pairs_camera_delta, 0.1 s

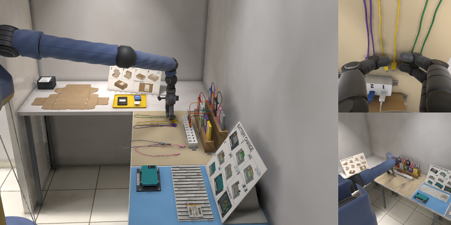R 8 35 2298, -2 91 42, -11 -42 90, 20, tips 0 -22 159, 15 21 160, -15 21 160. Base. Camera 1012, 3 -91 -42

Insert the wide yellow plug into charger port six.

position x=+1 y=+1 z=+1 rotation rx=+0.0 ry=+0.0 rz=+0.0 grip=+1 thumb thumb_x=+0 thumb_y=-1 thumb_z=+0 index index_x=+0 index_y=+0 index_z=+0 middle middle_x=+0 middle_y=+0 middle_z=+0
